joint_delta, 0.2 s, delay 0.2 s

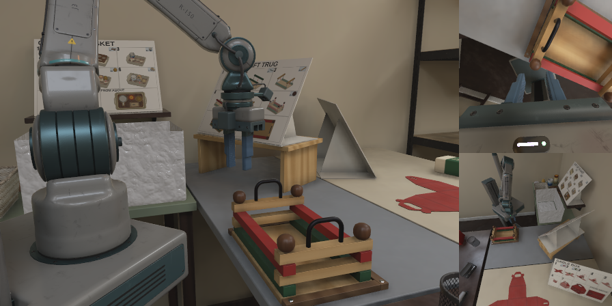R joints -51 24 -86 134 32 49 138, 362 -131 174, 0 -1 -100, -26 -97 1, 36. Torso joints 604. Base. Camera -311 -479 350, 86 47 -20, 48 -88 -2

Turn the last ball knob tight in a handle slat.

R410543359457500610483574 B500500500
